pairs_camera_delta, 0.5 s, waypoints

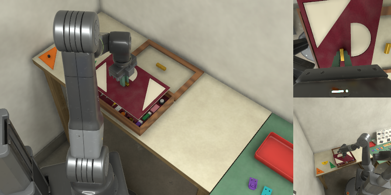R -90 -64 1387, 0 57 82, 65 -63 44, 11. Base. Camera 1148, 0 -61 -79

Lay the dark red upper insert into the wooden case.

position x=+5 y=+22 z=-8 rotation rx=-0.5 ry=+0.4 rz=-0.3 grip=-11 | base forward=+0 left=+0 turn_left=+0.0
